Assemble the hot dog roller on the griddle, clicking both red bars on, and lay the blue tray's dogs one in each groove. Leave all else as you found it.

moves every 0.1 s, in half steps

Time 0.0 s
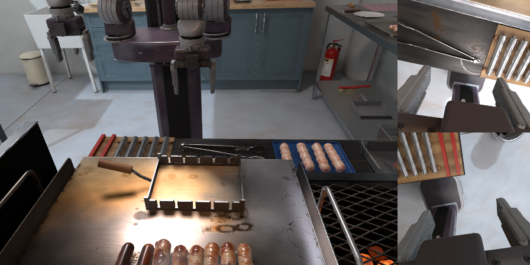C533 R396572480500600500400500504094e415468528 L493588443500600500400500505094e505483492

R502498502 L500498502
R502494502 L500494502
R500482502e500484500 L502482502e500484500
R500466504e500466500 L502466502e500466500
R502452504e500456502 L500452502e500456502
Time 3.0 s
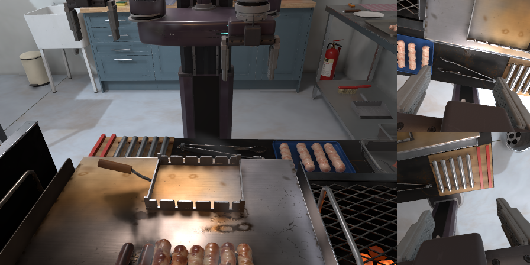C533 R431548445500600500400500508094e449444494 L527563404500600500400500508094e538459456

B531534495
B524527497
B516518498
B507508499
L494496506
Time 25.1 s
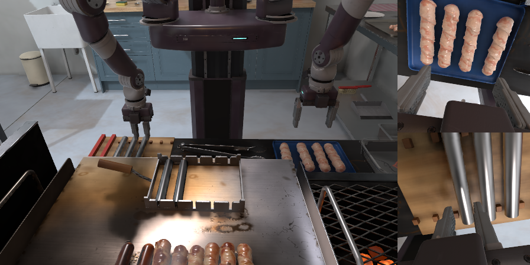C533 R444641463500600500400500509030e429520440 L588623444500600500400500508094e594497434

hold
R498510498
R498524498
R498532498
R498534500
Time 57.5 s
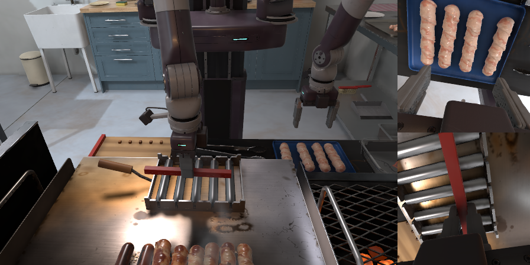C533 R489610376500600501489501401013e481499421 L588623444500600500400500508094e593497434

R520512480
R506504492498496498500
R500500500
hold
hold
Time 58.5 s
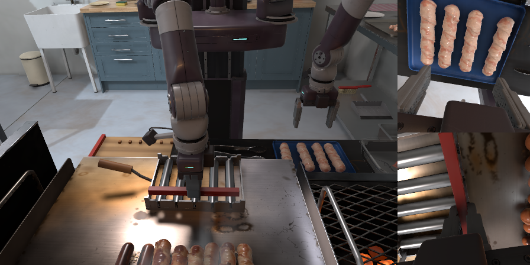C533 R491615365500600501491501400013e481512419 L588623444500600500400500508094e593497434

R500528488
R498526498
R498520502
R498518504
R498518504500500500500
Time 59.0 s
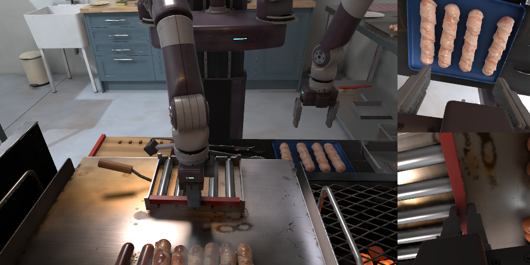C533 R491620365500600500491500400013e481519418 L588623444500600500400500508094e594497434

R498520504
hold
hold
R498506502
R498496502
R498494502
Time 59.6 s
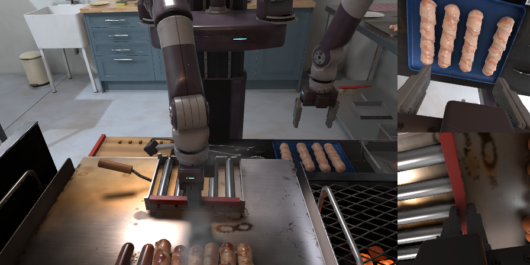C533 R491620364500600500491500400013e482520418 L588623444500600500400500508094e593497434

hold
hold
hold
hold
R498496504500500500521
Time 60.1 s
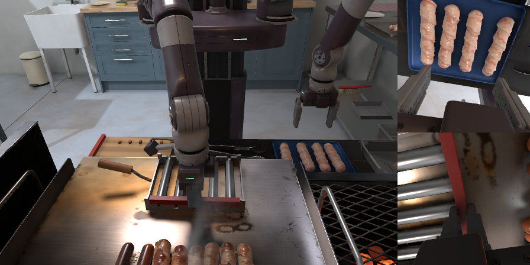C533 R491620364500600500491500400013e482519418 L588623444500600500400500508094e594497434

R498494504
R498478504
R496460504502502500500
R490440510500512500500
R478432522500524500500
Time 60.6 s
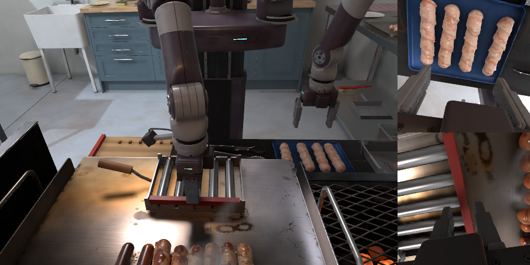C533 R491612365500600500488500401034e481511419 L588623444500600500400500508094e594497434

R453440541500530500500
R433458557502532500500
R421476567502530500500
R417490571502530500500
R417498573502528502500
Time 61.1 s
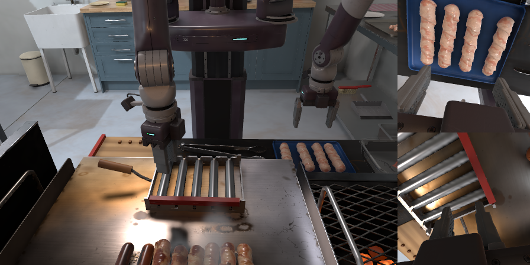C533 R474602379501600499461500408034e471491423 L588623444500600500400500508094e593497434

R417500573502528502500
R417498573502528500500
R417498573500528500500
R417500573500528502500
R417500573502528502500
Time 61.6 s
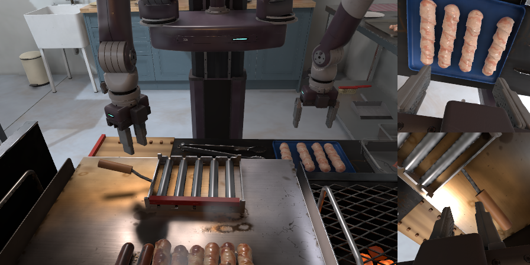C533 R453603397500600499439499421034e457482427 L588623444500600500400500508094e594497434

R419500571502530500500
R419500571502528500500
R417498571500528502500
R417498573500528502500
R419500571502528500500
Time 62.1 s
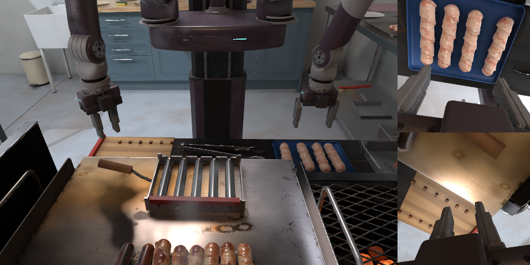C533 R431602416500600499421500439034e439479435 L588623444500600500400500508094e594497434

R419502571502528500500
R419504573500530502500
R421508573500532502500
R427520573502532500500
R431534573502534500500
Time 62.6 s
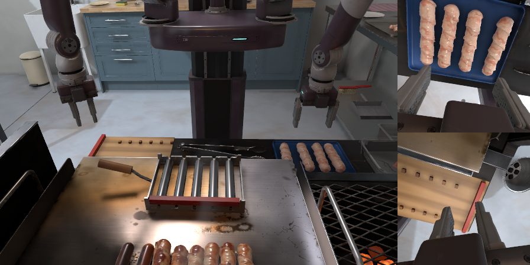C533 R411605434501600500407501463034e421480446 L588623444500600500400500508094e594497434

R441552569500536502500
R455568565500536502500
R469582558500534502500
R483590550500532500500
R495592542500530500500
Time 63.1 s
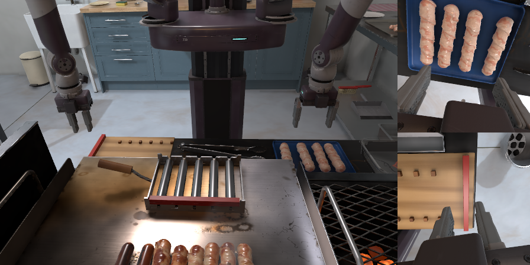C533 R399624450501600500400501494034e405497453 L587623444500600500400500508094e593497434

R501584532500526502500
R502562522500518502500
R502540514500510502500
R504518508498506502500
hold
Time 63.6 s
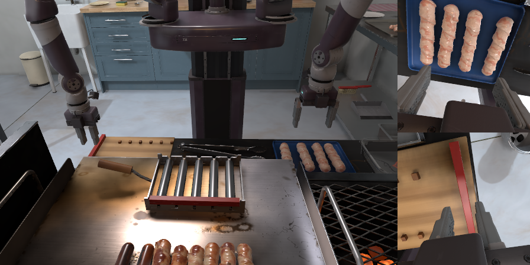C533 R399638455500600500400500509034e400512455 L587623444500600500400500508094e593497434

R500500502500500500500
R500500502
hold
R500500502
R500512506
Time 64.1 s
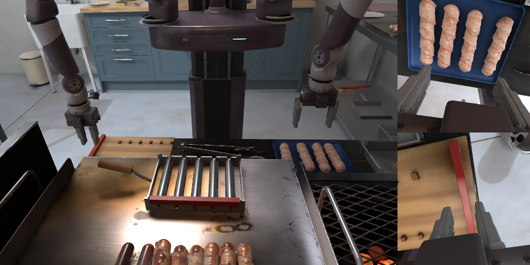C533 R399639455500600500400500509034e400512455 L587623444500600500400500508094e593497434

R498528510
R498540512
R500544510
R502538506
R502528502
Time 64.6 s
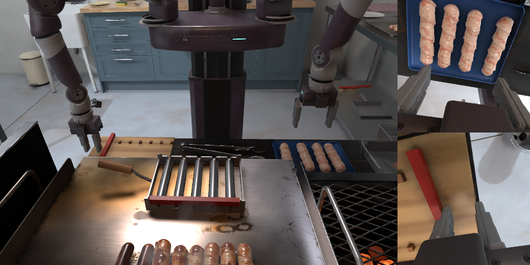C533 R399649457500600500400500509034e398522457 L587623444500600500400500508094e593497434

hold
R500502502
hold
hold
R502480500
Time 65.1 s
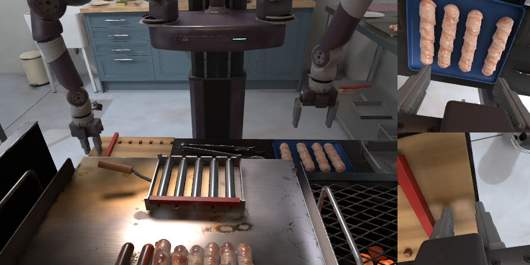C533 R399651457500600500400500509034e398524457 L587623444500600500400500508094e593497434

R502462500
R510450498500498500500
R524448498500496500500
R546460493500494500500
R562478489500492500500
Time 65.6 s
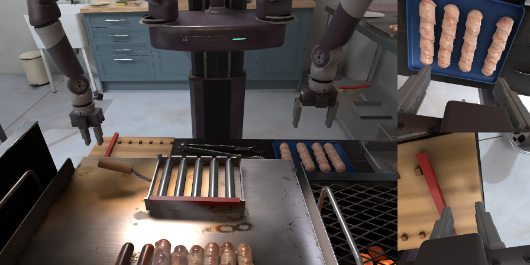C533 R404640456500600500400500507034e401513454 L587623444500600500400500508094e593497434

R556490491500492500500
R536494495
R518496498500498498500
hold
hold
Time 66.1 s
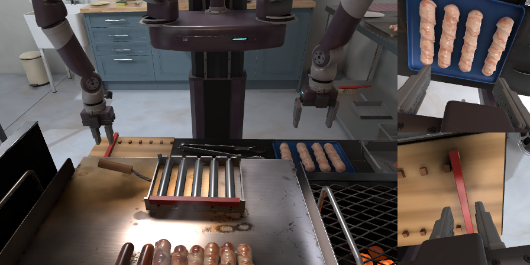C533 R413638454500600500400500503034e406512448 L587623444500600500400500508094e593497434

hold
R502514512
R504528524
R504540526
R502544522
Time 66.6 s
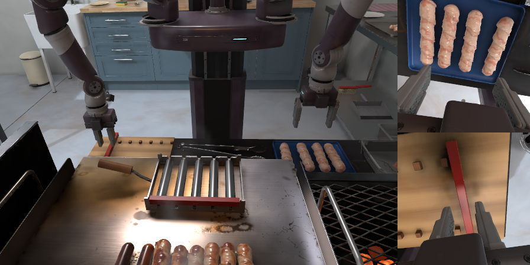C533 R413644458500600500400500503034e403518451 L587623444500600500400500508094e593497434

R502540514
R500530506
R500516502
hold
hold
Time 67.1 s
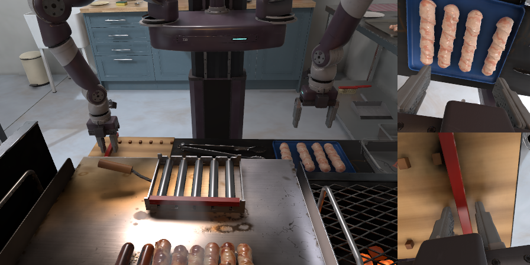C533 R413651459500600500400500503034e403525452 L587623444500600500400500508094e593497434

hold
hold
R500498500500500500466
hold
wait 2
R502496502
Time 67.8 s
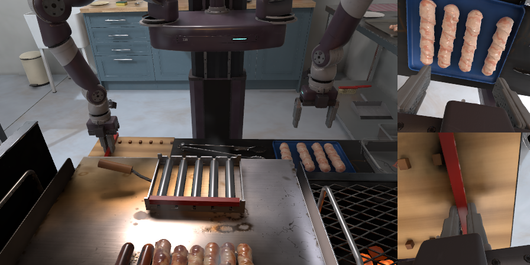C533 R413651459500600500400500503013e403525452 L587623444500600500400500508094e593497434

R502480502
R500458502
R500434502498498500500
R502418500500494500500
R506410498500482500500
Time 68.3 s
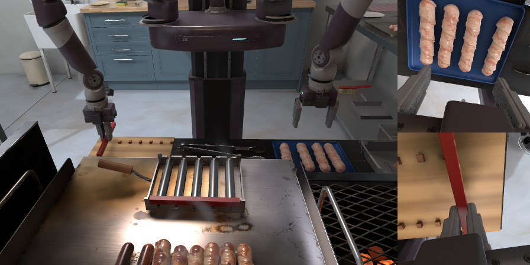C533 R413636459500600500400500499013e403512452 L587623444500600500400500508094e593497434

R510410496500470500500
R516416494500464500500
R524424488500464498500
R532434485500464498500
R540442481500464500500e544444475
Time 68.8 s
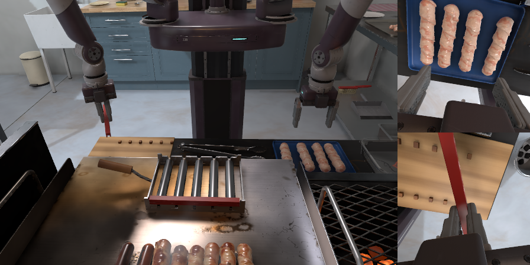C533 R419616456500600500405500468013e412491451 L587623444500600500400500508094e593497434

R548452477500464500500
R556460471500464500500
R564470469500464498500
R571476465500464498500
R579486459500464498500
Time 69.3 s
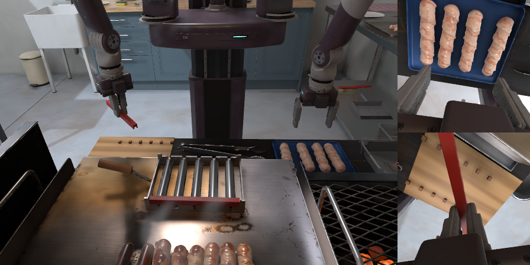C533 R436607447499600501421500438013e429481440 L587623444500600500400500508094e594497434

R587494457500462498500
R589498455498464498500
R589500455498464498500
R591500455498464498500
R591502453500464498500
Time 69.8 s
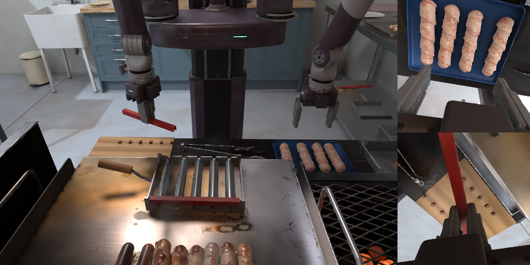C533 R460607434499600500446500416013e457480430 L588623444500600500400500508094e594497434

R589504453500464498500
R587506453500464498500
R587510453498464498500
R587512453498464498500
R583512455500466498500
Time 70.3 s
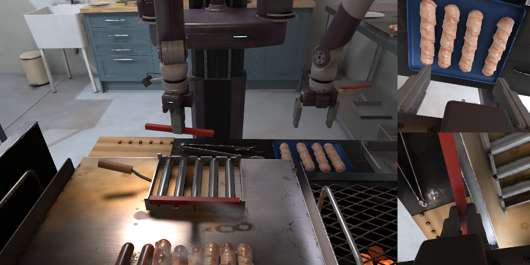C533 R483609422500600500477500403013e480482429 L588623444500600500400500508094e594497434

R573510461500470498500
R554508471498478500500
R534506481498486500500
R516502490500492498500
hold
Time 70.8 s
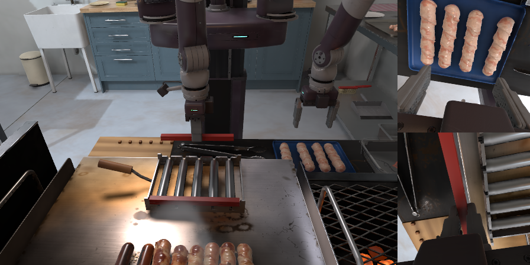C533 R494611416500600500492500400013e490486429 L588623444500600500400500508094e594497434

hold
hold
R500502486
R502506470
R501510460498502502500
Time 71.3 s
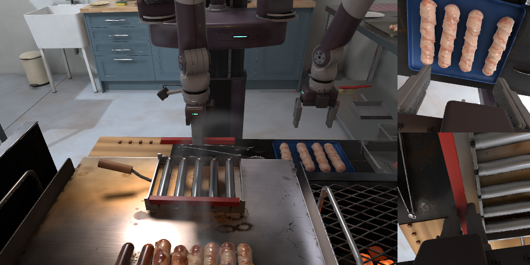C533 R495612411500600501492501400013e489487428 L588623444500600500400500508094e594497434

R501514458
R501522468
R500526484
R500524496
R498520502
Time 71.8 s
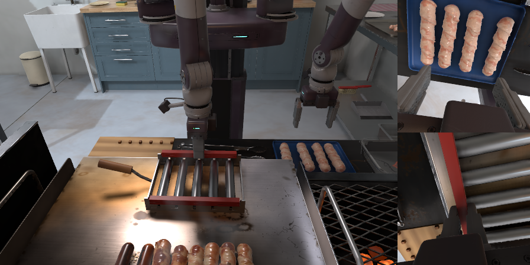C533 R495618405499600500491500400013e489494425 L588623444500600500400500508094e594497434

R498518504
R498516502
hold
R498510502
hold
hold
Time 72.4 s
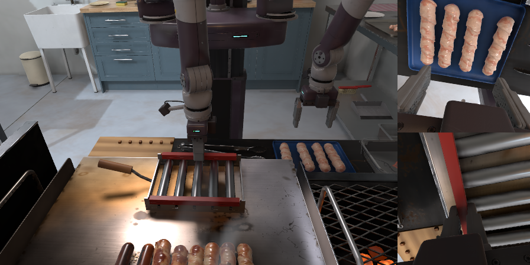C533 R495620405499600500491500400013e489496425 L588623444500600500400500508094e594497434

R498502502
R498496502
hold
R498494502
hold
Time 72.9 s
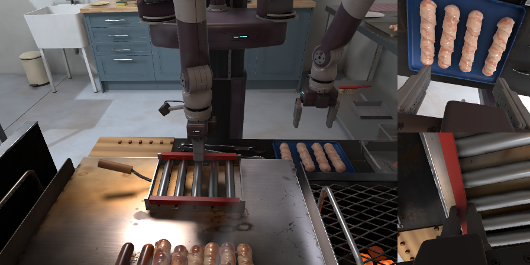C533 R495620405499600500491500400013e489496425 L588623444500600500400500508094e594497434

hold
hold
R500498502500500500521
R500496502
R498480502
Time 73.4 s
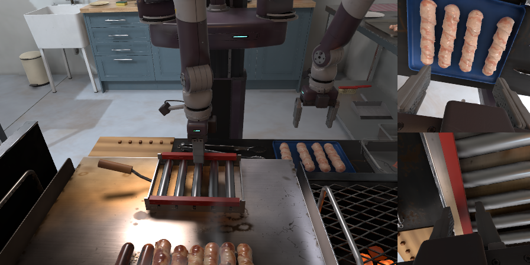C533 R495619405499600500491500400034e490496425 L588623444500600500400500508094e594497434

R494460504500500500511
R478442510
R456436517500500500507
R430448527
R411468535500500500508
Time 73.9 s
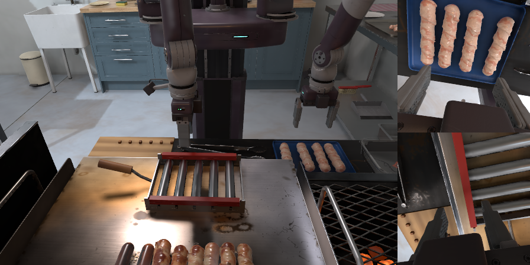C533 R484606409500600499491499400060e482483429 L588623444500600500400500508094e594497434

R401482536
R397490538502500500508
R397492538
R399492538500500500508 L498500502500500500490
R399492538 L488510504
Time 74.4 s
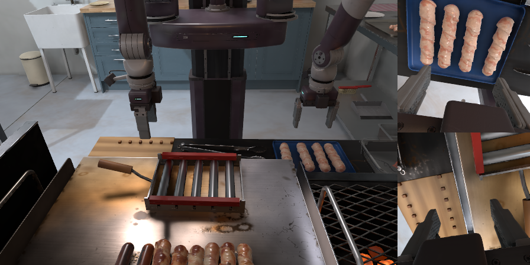C533 R458603419500600499491499400076e461478431 L587623444500600500400500508084e594497434

R397492538500500500508 L474522504500502500468
R397492536 L458536503
R399492534502500500510 L446548505500502500480
R404490530 L442552505500502500500
R412490527500500500500 L448548505498502500493
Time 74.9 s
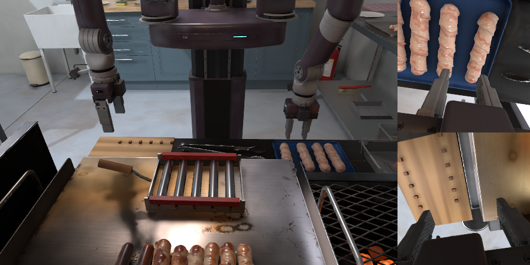C533 R432602429500600500491500400094e439476437 L575635444500600501401500510035e583509427

R434492521 L462536505498502500500
R456494513 L476522504
R478494506 L488510504
hold
hold
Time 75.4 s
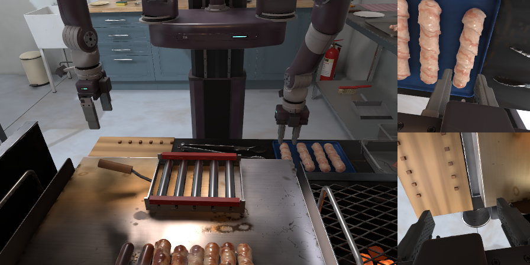C533 R424601431500600500491500400094e431475441 L570639445500600500401500511035e574516424

hold
L500510488500502500500
L498522476
L498534472
L500540476
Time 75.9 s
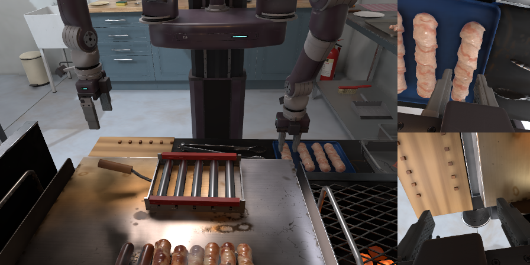C533 R424601431500600500491500400094e431475441 L570645440500600500401500512035e573519423

L500536488
L500528498
L500516502
hold
hold
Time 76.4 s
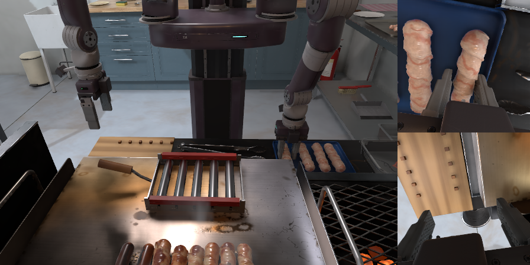C533 R424601431500600500491500400094e431475441 L570650439500600500401500512035e573525423

L502498502500502500490
hold
L502500500500500500500
hold
hold
L500498502
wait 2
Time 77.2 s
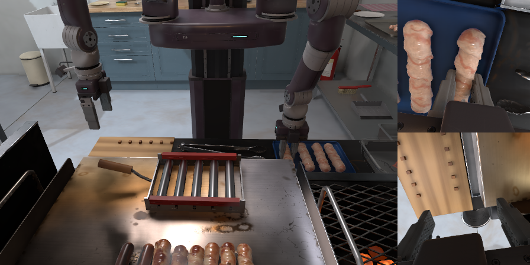C533 R424601431500600500491500400094e431475441 L570650439500600500401500512025e573525423

hold
L502480502
L502454502
L500428500
L500408500
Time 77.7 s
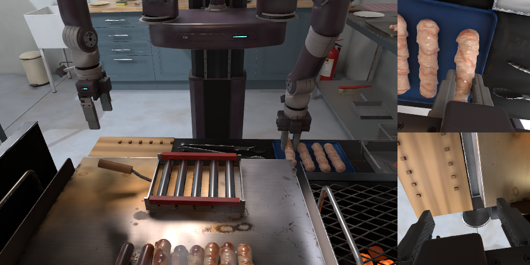C533 R424601431500600500491500400094e431475441 L570639439500600500401500512025e573516423

L496394500
L490390496500498500500
L476394488
L460400481
L440416471
